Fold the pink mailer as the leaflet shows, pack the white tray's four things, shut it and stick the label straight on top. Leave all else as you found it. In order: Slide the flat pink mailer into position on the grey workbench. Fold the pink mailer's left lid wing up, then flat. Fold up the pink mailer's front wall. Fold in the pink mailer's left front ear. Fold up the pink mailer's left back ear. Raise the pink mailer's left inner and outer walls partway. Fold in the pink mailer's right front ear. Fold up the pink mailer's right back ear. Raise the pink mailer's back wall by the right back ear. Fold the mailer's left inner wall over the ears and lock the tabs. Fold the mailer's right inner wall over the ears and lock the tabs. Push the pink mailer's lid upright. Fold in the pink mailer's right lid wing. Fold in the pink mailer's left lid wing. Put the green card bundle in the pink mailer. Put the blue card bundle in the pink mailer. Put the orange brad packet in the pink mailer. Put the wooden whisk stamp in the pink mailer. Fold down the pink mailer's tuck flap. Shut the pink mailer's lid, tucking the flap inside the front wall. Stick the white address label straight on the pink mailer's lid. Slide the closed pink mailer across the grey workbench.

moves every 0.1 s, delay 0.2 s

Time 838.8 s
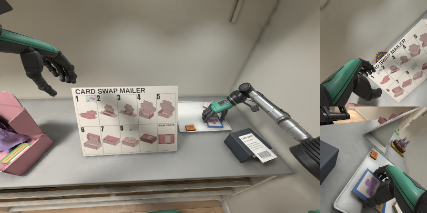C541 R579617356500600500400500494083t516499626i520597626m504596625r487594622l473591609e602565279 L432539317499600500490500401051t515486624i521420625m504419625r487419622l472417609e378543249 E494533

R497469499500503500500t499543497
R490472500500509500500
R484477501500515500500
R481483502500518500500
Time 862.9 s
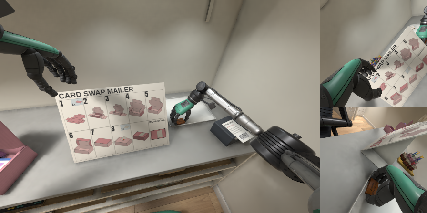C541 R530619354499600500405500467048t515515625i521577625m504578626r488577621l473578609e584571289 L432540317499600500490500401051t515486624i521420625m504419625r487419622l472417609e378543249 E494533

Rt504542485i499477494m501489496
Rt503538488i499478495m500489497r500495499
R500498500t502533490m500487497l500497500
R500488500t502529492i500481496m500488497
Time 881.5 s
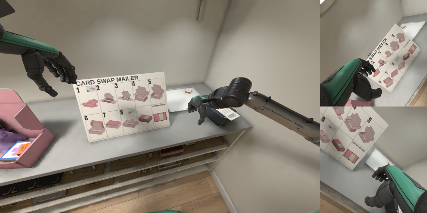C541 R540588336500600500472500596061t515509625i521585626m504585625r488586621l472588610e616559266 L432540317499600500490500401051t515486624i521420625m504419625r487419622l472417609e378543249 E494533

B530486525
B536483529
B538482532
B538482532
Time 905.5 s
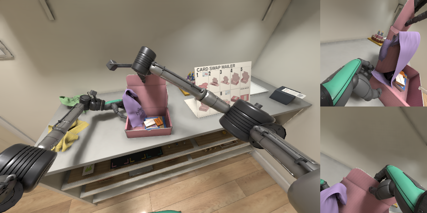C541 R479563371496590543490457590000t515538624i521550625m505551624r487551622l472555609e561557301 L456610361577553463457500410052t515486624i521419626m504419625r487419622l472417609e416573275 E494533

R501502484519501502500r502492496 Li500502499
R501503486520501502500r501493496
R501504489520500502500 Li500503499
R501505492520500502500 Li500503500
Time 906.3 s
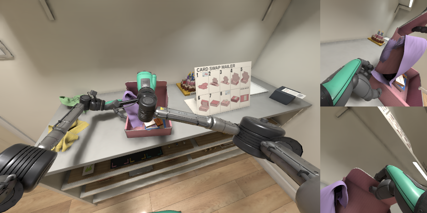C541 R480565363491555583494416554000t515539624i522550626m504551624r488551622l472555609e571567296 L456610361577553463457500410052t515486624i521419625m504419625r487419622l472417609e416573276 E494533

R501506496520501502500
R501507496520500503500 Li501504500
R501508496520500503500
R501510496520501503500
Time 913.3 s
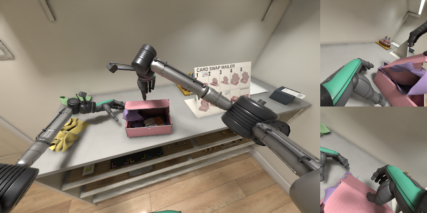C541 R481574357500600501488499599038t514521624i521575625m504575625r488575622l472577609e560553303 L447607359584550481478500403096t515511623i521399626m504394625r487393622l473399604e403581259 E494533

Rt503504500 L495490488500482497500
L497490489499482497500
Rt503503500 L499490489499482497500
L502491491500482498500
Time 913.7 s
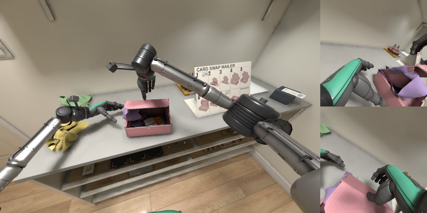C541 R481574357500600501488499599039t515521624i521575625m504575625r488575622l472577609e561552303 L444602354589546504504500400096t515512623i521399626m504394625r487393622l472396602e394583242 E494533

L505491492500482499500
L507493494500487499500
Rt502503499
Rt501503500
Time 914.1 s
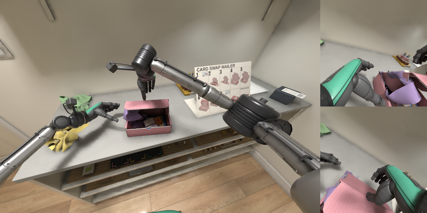C541 R481574357500600501488499599039t516520624i521575625m504575625r488575622l472577609e561552303 L445598351586544527530500404096t515512623i521399626m504394625r487393622l472396602e387579233 E494533

R500502502t501502500 L500500502
L500500501500500500500
hold
Rt501503500 L500500500
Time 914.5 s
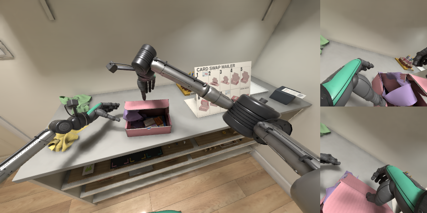C541 R481574357500600501488499599040t516520624i521575625m504575625r488575622l472577609e561553303 L446597351585544529532500405096t515512623i521399626m504394625r487393622l472396602e387579233 E494533

hold
hold
Rt500503499
hold
hold
Rt500502500
hold
hold
hold
hold
Rt499502500
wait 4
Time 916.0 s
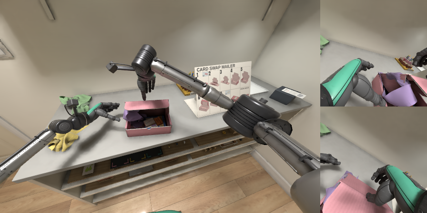C541 R481575357499600501488499599040t515519624i521575625m504575625r488575622l472577609e561553303 L446597351585544529532500405096t515512623i521399626m504394625r487393622l472396602e387579233 E494533

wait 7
L505502505
Rt499502500 L510505510
L513505510
L513503506
L513503502
L513502501e505504503
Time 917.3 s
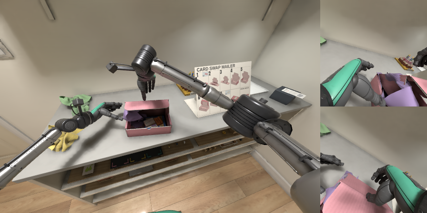C541 R481575357499600501488499599041t515519625i521575625m504575625r488575622l472577609e561553303 L450599354585544528532500405096t515512623i521399626m504394625r487393622l472396602e391582236 E494533

L512502501e504503503
L511502501
L511503501
L511503501
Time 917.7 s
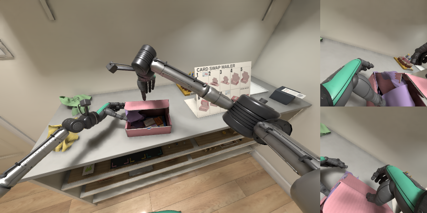C541 R481575357499600501488499599040t515519625i521575625m504575625r488575622l472577609e561553303 L455600354585544529532500405096t515512623i521399626m504394625r487393622l472396602e393584238 E494533

L511503501
L510503500
L508502500
hold
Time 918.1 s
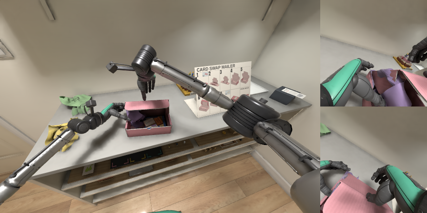C541 R481575357500600501488499599040t515519625i521575625m504575625r488575622l472577609e561553303 L459601355585544529532500405096t515512623i521399626m504390624r487393622l472396602e396586238 E494533

Lm500508502
Lm500502500
hold
Li500494498
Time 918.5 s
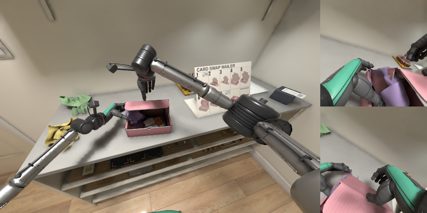C541 R481575357499600501488499599041t515519625i521575625m504575625r488575622l472577609e561553303 L461601354585544529532500405096t515512623i521399626m504393625r487393622l472396602e396587239 E494533

hold
L500500500m501501501
Li500496499
Li500498499m501502501
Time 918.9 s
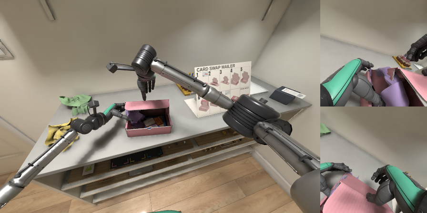C541 R481575357499600501488499599041t515519625i521575625m504575625r488575622l472577609e561553303 L461601354585544529532500405096t515512623i521395625m504393625r487393622l472396602e396587239 E494533

Rt500502499
L501501500499500502500i500501501m499500500
L501504499497500508500
Rt500502500 L502507499496499514500
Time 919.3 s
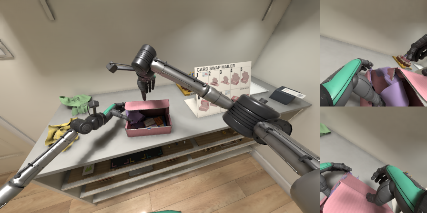C541 R481575357499600501488499599040t515519624i521575625m504575625r488575622l472577609e561553303 L461601354585544529532500405096t515512623i521393623m505394626r487393622l472396602e396587239 E494533

L502508499495499516500
L502507499495500514500m500501500
L501504500
L501503500498500503500m500502500
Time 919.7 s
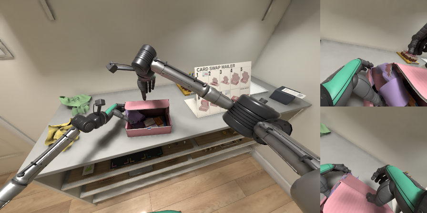C541 R481575357499600501488499599040t515519624i521575625m504575625r488575622l472577609e561553303 L461604354575560526533501405096t515512623i522395625m504393625r487393622l472396602e397587241 E494533

Li498499500
hold
L500502499499500499500i497500500m500502500
Rt500501501 L497498497500500497500
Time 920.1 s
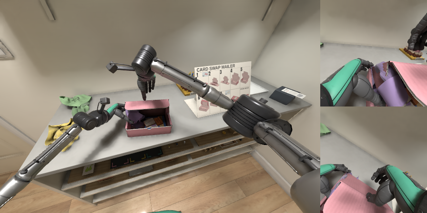C541 R481575357499600501488499599040t515519624i521575625m504575625r488575622l472577609e561553303 L461605354572564525533501405096t515512623i522393624m504393625r487393622l472396602e397587242 E494533

L494494494501500495500i498503501
L492492494502500494500
L490490495502500494500i500503501
Rt501503500 L487490497502500494500i501501500
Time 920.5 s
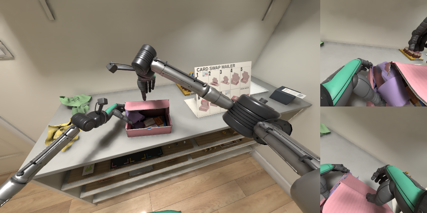C541 R481575357499600501488499599041t515518625i521575625m504575625r488575622l472577609e561553303 L459604352575561526533500406096t515512623i520393624m504394625r487393622l472396602e395586239 E494533

L485489499502501494500m500499500
L484490500502501494500i501499500
Rt501503499 L486491500502500495500
L491495500
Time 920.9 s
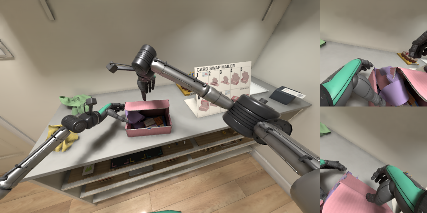C541 R481575357499600501488499599041t515518625i521575625m504575625r488575622l472577609e561553303 L454599351580554527532500405096t515512623i520395624m504394625r487393622l472396602e391582236 E494533

L497497500
L500499500500500499500
hold
hold
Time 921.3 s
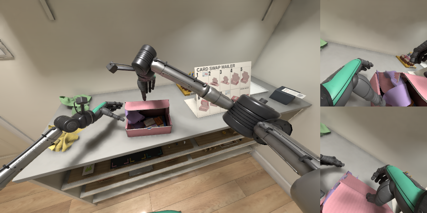C541 R481575357500600501488499599041t515518624i521575625m504575625r488575622l472577609e561553303 L451597351582550528532500405096t515512623i521394624m504394625r487393622l472396602e390581235 E494533

Rt500504499
hold
Rt500504500 L500501501
hold
hold
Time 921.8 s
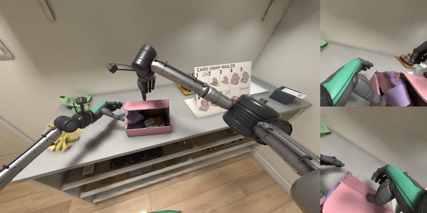C541 R481575357500600501488499599041t515519624i521575625m504575625r488575622l472577609e561553303 L451597351582550528533500405096t515512623i521394624m504394625r487393622l472396602e390581235 E494533

L500499502
L500494508500503500500
L501489514500505500500
Rt501503500 L503489515500505500500
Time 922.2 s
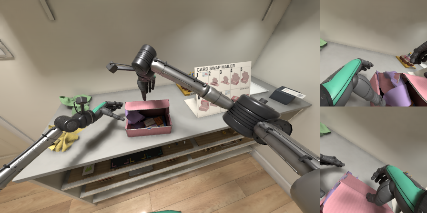C541 R481575357500600501488499599040t515519624i521575625m504575625r488575622l472577609e561553303 L451596352583550527531500405096t515512623i521394624m504394625r487393622l472396602e390581236 E494533

L507492512499503500500
L510496507
L513499503
L513501501
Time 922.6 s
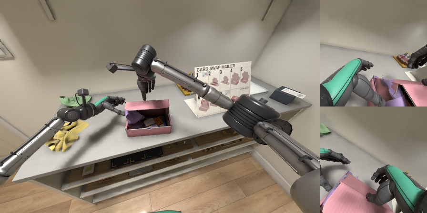C541 R481575357500600501488499599041t515519625i521575625m504575625r488575622l472577609e561553303 L454593357584550523526500404096t515512623i521394624m504394625r487393622l472396602e392581243 E494533

L511501501
L507501501
hold
Lt501500500
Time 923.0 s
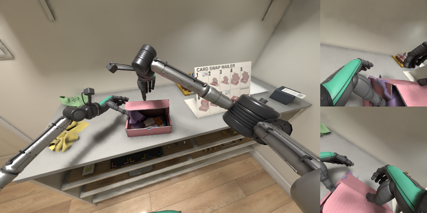C541 R481575357500600501488499599041t515519625i521575625m504575625r488575622l472577609e561553303 L458593357584550522526499404096t515512623i521394624m504394625r487393622l472396602e394582244 E494533

L500500500
R500501501t501503499
R501499494505500500500
R501496486512499501500t501503499
R502495480516499502500
R502495477517500502500t500498500
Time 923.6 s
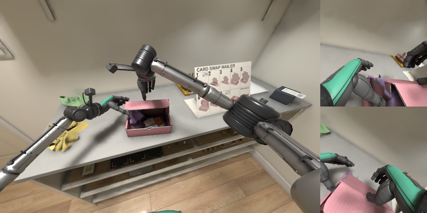C541 R481574355499600505488494599036t516523623i521575625m504575625r488575622l472577609e563554302 L458593357584550523526499404096t515512623i521394624m504394625r487393622l472396602e394582244 E494533

R503496476517500502500t500496501
R502498476517500502500t499495501
R502501479515500502500t499494501
R502505483512500501500t499495501
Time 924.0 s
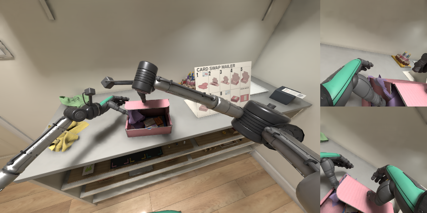C541 R482572347496595530488470595036t516523623i521575625m504575625r488575622l472577609e570557300 L458593357584550523526499404096t515512623i521394624m504394625r487393622l472396602e394582244 E494533

R502509490507500501500t499495501e507504497
R501513496503500500500e504503498 Lt500499500
R500516500502500500500e503505497
R500516501502500500500 Lt501498500
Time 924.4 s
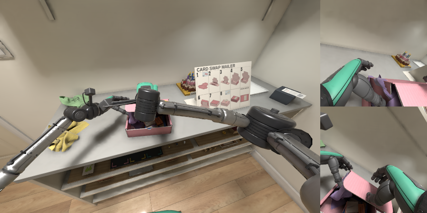C541 R483574341493590544489456589040t515519624i521575625m504575625r488575622l472577609e573559299 L458593357584550523526499404096t515512623i521394624m504394625r487393622l472396602e394582244 E494533

R500511501
Lt501498500
Lt501497501
Rt500497500
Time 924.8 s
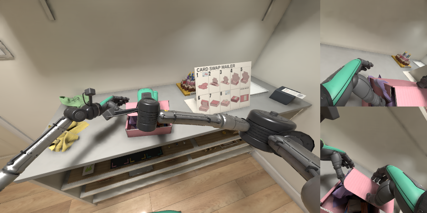C541 R482579341493589546489454588041t515519624i521575625m504575625r488575622l472577609e574561298 L458593357584550523526500404096t515511623i521394624m504394625r487393622l472396602e394582244 E494533

Lt502498501
Rt501498500
hold
hold
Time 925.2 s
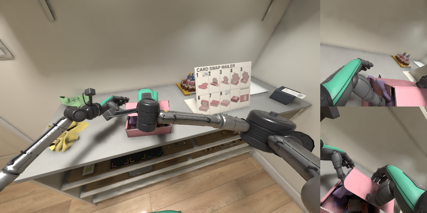C541 R482579341493589546489454588042t515517624i521575625m504575625r488575622l472577609e574561298 L458593357584550523526499404096t516510623i521394624m504394625r487393622l472396602e394582244 E494533

hold
Rt501500500
hold
Rt501500501m500500501 Lt500499500
Rt501500501
hold
R501504502501500500500t501500500 L500501500
R501508503502500500500 L500503498
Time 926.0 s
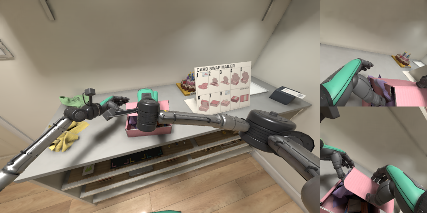C541 R482579341494589546489454588041t515518625i521575625m504575626r488575622l472577609e574561298 L458593357584550523526500404096t516509623i521394624m504394625r487393622l472396602e394582244 E494533

R500511505502500500500t501501500 L501504498500501500500
R500512506502500500500 L501503499500502500500t500501500
R499511506503500500500t500502499 L501503500500503500500t500501499
R500511505504500501500 L502503500500503500500t500501500
